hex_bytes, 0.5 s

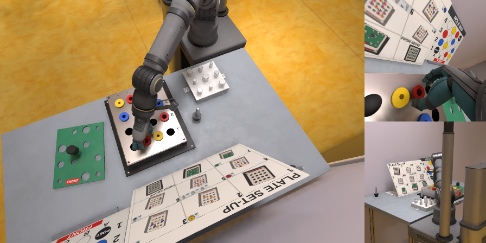R -128 579 170, 0 100 0, -43 0 -90, 44, tips 13 11 105, 18 68 105, 3 68 105. Base. Camera 660, -1 93 37, 100 1 0

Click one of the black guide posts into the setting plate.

CB04CB7717D88F97416FB800800800800800800800800800800800800
